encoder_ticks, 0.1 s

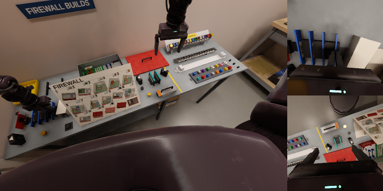R joints 135 28 -132 89 -74 39 142, 536 -202 339, 0 0 -100, 0 100 0, 110. L joints 89 67 -120 64 -61 13 -77, 459 557 46, -1 0 -100, 22 -98 0, 4. Torso joints 812. Base. Camera 122 -8 665, 48 -8 -87, -17 -99 0
3583,2362,548,3055,1206,2493,3662,110,3061,2806,679,2778,1348,2190,1177,4,812,0,0,2048

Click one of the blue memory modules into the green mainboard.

3584,2362,548,3056,1206,2493,3662,110,3099,2824,687,2798,1307,2181,1167,0,812,0,0,2048
